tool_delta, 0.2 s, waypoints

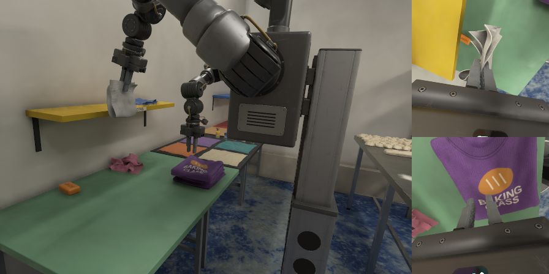R -50 330 1108, 0 100 0, 88 0 -48, 22. L -293 41 877, -27 96 11, 90 29 -33, 4. Base. Camera 467, 1 23 97, 100 -6 0

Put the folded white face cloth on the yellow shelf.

L502493502501500501496 B500500500
